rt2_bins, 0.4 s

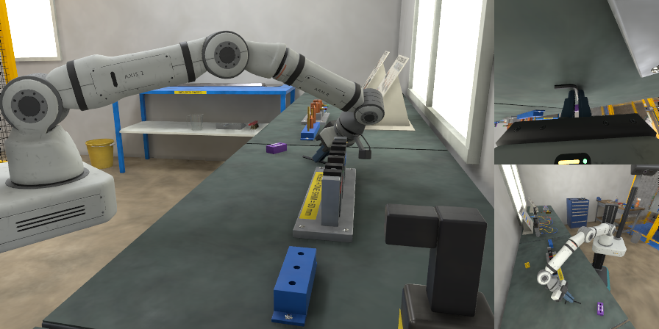R 716 -207 16, 5 71 -70, -100 7 0, 6. Base. Camera -192 -951 323, 63 73 -27, 75 -66 -2

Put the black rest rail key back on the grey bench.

0 128 128 128 128 128 128 204 128 128 128
